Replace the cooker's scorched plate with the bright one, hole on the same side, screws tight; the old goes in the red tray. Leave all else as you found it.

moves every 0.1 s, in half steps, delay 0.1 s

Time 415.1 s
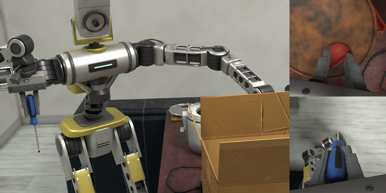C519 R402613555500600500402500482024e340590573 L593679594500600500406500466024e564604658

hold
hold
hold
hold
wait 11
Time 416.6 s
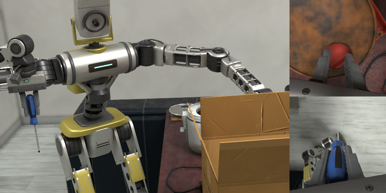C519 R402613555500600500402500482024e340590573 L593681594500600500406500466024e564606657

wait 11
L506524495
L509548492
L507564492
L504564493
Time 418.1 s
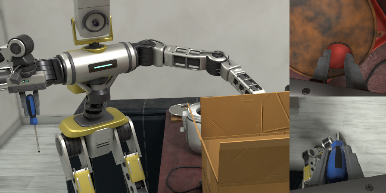C519 R402613555500600500402500482024e340590573 L594688593500600500406500466024e563609654

L503550497
L503534499e491512482
L500524500
L500518500
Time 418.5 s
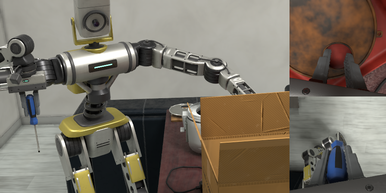C519 R402613555500600500402500482024e340590573 L595698593500600500406500466024e560615649

hold
L501502498
hold
hold
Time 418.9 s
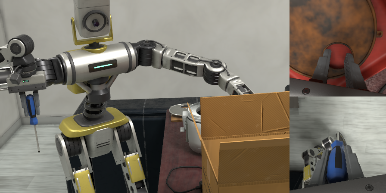C519 R402613555500600500402500482024e340590573 L595700593500600500406500466024e559616648

L499500502500498500497
hold
L502500501500500500497
hold
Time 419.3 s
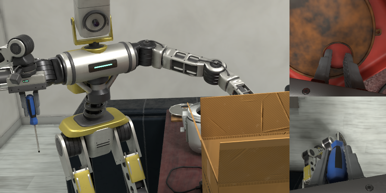C519 R402613555500600500402500482024e340590573 L595700593500600500406500465018e559616649

hold
hold
L498474499
L500444500
L500416500
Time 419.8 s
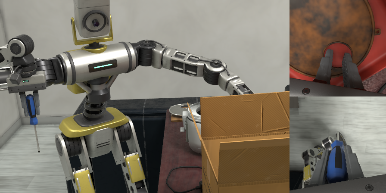C519 R402613555500600500402500482024e340590573 L595698593500600500406500466018e560615649

L499404504502502501500
L493406510502508501500
L488416519500520500500
L486436525500544500500e512466548
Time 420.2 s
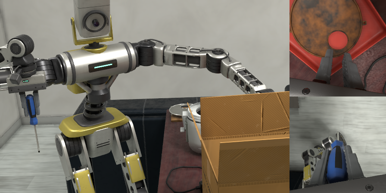C519 R402613555500600500402500482024e340590573 L594679594500600500405500468018e564605656

L485456527500564500500e510470541
L480468529502574501500
L479470533501576503500
L479470535499576502500
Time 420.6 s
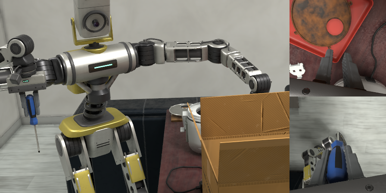C519 R402613555500600500402500482024e340590573 L591667599501600500401501510018e566599666

L478472537500576500500
L476474537500576500500
L478472537500574500500
L478472537502574501500
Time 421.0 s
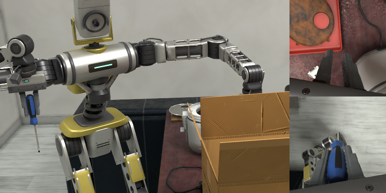C519 R402613555500600500402500482024e340590573 L586661607500600500422500562018e567597676

L476474537502576501500e496488541
L476472537499576502500
L477472539499576502500
L477474539500576500500
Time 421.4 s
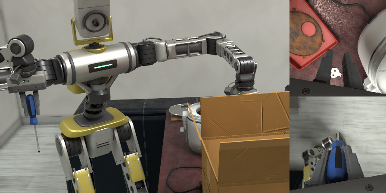C519 R402613555500600500402500482024e340590573 L581655615500600500467500594018e566596686

L478474537502576501500
L479474535502574501500
L479474533500568500500
L483480528500554500500
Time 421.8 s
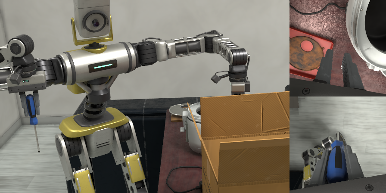C519 R402613555500600500402500482024e340590573 L576649623500600500523500597018e564596694

L488486519500540500500
L495494509501522503500
L499498504
L500500500500500500500
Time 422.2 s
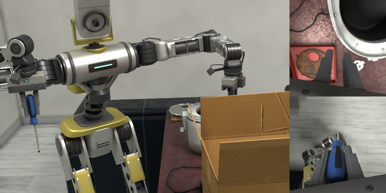C519 R402613555500600500402500482024e340590573 L573646628500600500551500586018e563596699

hold
hold
B500500505
B501500513
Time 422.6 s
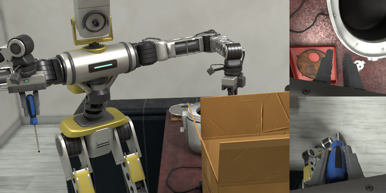C519 R402613555500600500402500482024e340590573 L573646628500600500552500586018e563597699

B502500522
B503500531
L501500503 B504500539
R502500501 B505500547
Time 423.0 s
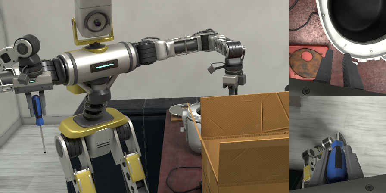C519 R410613551500600500403500475024e349590563 L576646637500600500545500589018e559597710

B505500554
R503500499 B506501561
L499500502500498500500 B506501567
B507500572
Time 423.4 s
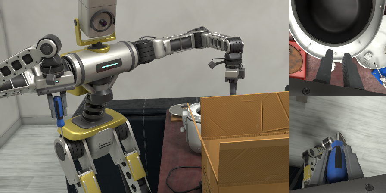C519 R428613547500600500408500461024e363590551 L579646656500600500531500595018e553597723

B507500576
B508501579
B508501581
B508500582
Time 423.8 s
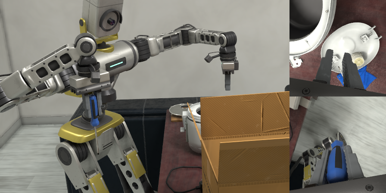C519 R459613545500600500421500439024e400590531 L577646690500600500505500600018e532597751

B507500582
B507501581
B507501579
B507501576
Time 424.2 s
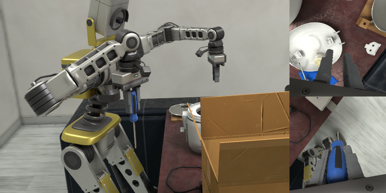C519 R485613550500600500436500423024e426590524 L569646717500600500484500599018e515597765

B507500572
B507500566
B506500561
B505500554
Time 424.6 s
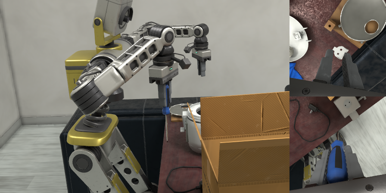C519 R512613562500600500456500410024e464590523 L553646744500600500460500592018e487597778

L500500500 B504500547
B504500539
R498500499 L503500499 B503500531
B502500522
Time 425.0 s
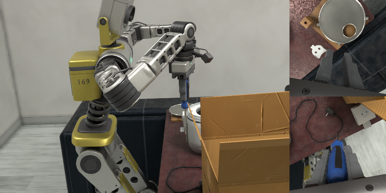C519 R525613572500600500468500405024e481590526 L542646757500600500448500586018e473597782

B501500513
R499498497 L501500498500502500500
hold
hold
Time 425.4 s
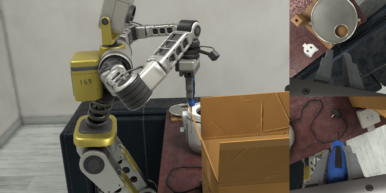C519 R528613574500600500472500404024e484590526 L539646760500600500446500584018e471597783

hold
L499522502500500500497
L497548503500500500496
L494570506
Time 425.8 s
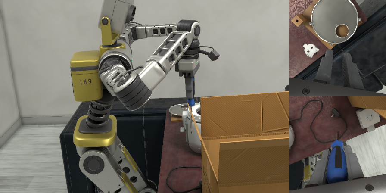C519 R528613574500600500472500404024e484590526 L539648760500600500446500584018e471597783

L493584508500498500500
L495590509
L495590509
L494588506
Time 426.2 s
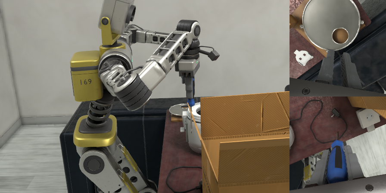C519 R528613574500600500472500404024e484590526 L538665762499600500446500584014e470599783

L494582506501498498500
L496568507
L497554503
L499542502
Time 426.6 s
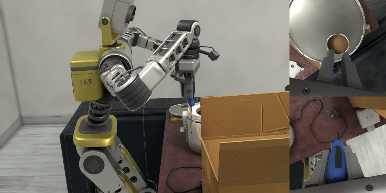C519 R528613574500600500472500404024e484590526 L537683763500600500445500583014e472602782

L500534500
L500520500
hold
L500500500
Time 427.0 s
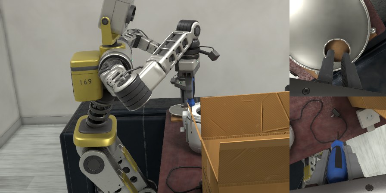C519 R528613574500600500472500404024e484590526 L537690763500600500445500583014e475604782

hold
L500502500
L502512501
L502522501499500502500
L502524501e516502497
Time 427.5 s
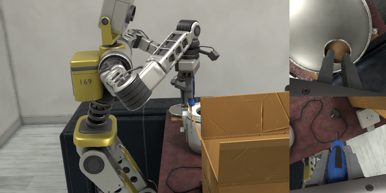C519 R528613574500600500472500404024e484590526 L537692763500600500445500583014e475604782

L500520500e511500497
Le504498499
L500504500
hold
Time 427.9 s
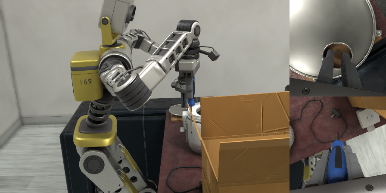C519 R528613574500600500472500404024e484590526 L537695763500600500445500583014e478604781

hold
L500500500498500499519
hold
hold
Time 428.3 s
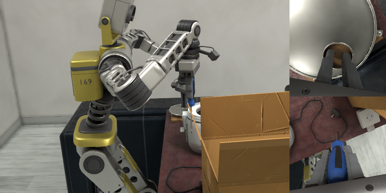C519 R528613574500600500472500404024e484590526 L537695763500600499445500583023e477604781

hold
hold
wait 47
L500488500
L500476500
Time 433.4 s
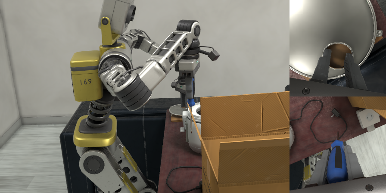C519 R528613574500600500472500404024e484590526 L537695763500600499445500583024e477604781

L500466500
L500460500
L500456500
L500456500
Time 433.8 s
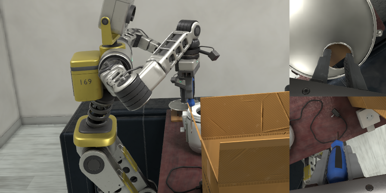C519 R528613574500600500472500404024e484590526 L537687763500600499445500583024e475603782

L500474500
hold
L500500500
hold
hold
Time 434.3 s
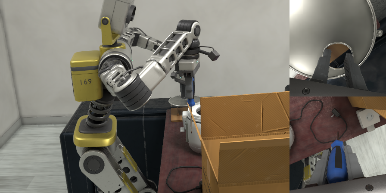C519 R528613574500600500472500404024e484590526 L537683763500600499445500583024e473602782

hold
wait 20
L500472500
L501440498
L502414494
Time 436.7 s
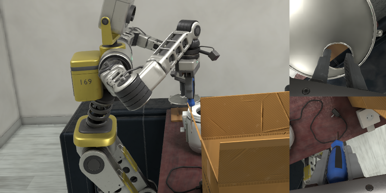C519 R528613574500600500472500404024e484590526 L537679763500600499445500583024e472601782

L504402489
L508400475
L511404459
L513412443
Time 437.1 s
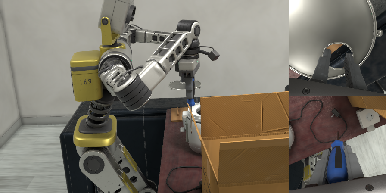C519 R528613574500600500472500404024e484590526 L539656758500600499445501583024e471598783

L518422430502502501500e547478490
L522442417e559474485
L523462405
L524482396497502501500
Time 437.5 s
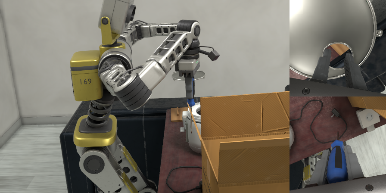C519 R528613574500600500472500404024e484590526 L542643743500600500445500584024e479595781

L526494395
L526500395
L526500395500502500500e580480452
L524500395
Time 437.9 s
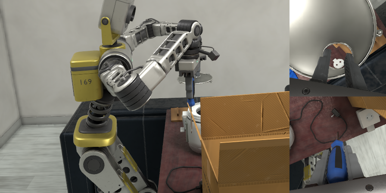C519 R528613574500600500472500404024e484590526 L548642720499600500446500584024e496592774

L524498396
L526500395
L526500395498502499500
L526500395
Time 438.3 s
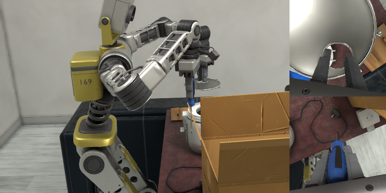C519 R528613574500600500472500404024e484590526 L554642695499600500447500585024e517589756

L526500397e555488417
L524502396500502500500
L523506398
L520520416
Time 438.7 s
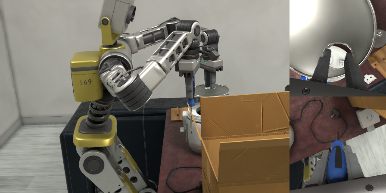C519 R528613574500600500472500404024e484590526 L560642672499600500448499586024e528587737

L516532442
L509538471
L504536489499502497500
L499534496
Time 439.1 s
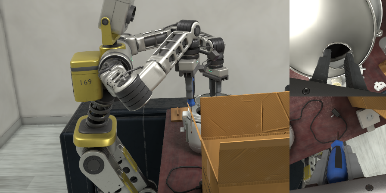C519 R528613574500600500472500404024e484590526 L562649664499600500448499586024e531591729

L500530500
L499520502
hold
hold
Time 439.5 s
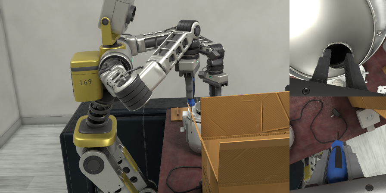C519 R528613574500600500472500404024e484590526 L562654664500600500449500586024e531594729

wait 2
L500504500
L498508499499498502500e501498498
L498510499
L499506497
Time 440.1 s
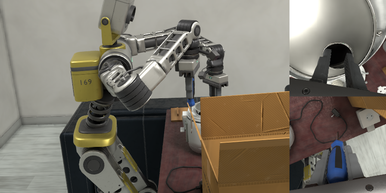C519 R528613574500600500472500404024e484590526 L562655664499600500449500586024e531594729

L498506499
hold
L500500500
hold
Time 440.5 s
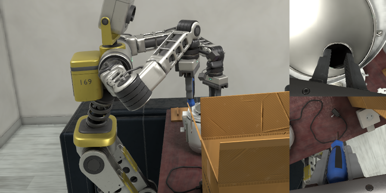C519 R528613574500600500472500404024e484590526 L561656664499600500448500586024e531594729

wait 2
L500502500498500499500
L500506500
L500510500
L498510499
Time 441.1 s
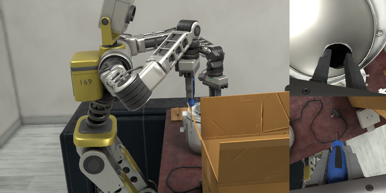C519 R528613574500600500472500404024e484590526 L562657664500600499449501586024e531595729

L500508500
L500506500
L500504500
hold
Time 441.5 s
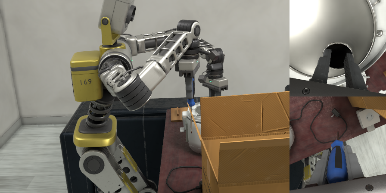C519 R528613574500600500472500404024e484590526 L561659664500600499448501586024e531596729

hold
hold
hold
hold
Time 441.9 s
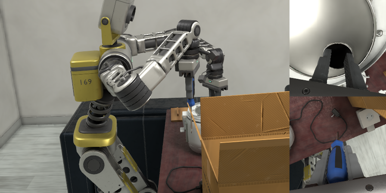C519 R528613574500600500472500404024e484590526 L561659664500600499448500586024e531596729

hold
hold
hold
hold
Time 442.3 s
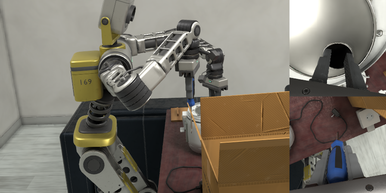C519 R528613574500600500472500404024e484590526 L561659664500600499448500586024e531596729

hold
hold
hold
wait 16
L501500498500500500497
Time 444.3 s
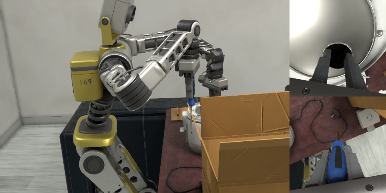C519 R528613574500600500472500404024e484590526 L561659664500600499448500586024e531596729

hold
L503500499498498499497
hold
L499502502500500500500
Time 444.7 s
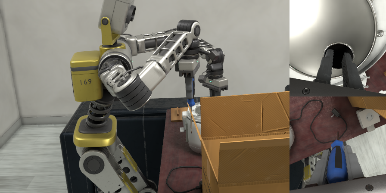C519 R528613574500600500472500404024e484590526 L561659664500600499448501585017e531596729

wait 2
L500500500
hold
L500498500500500500497
L496484499502498501500
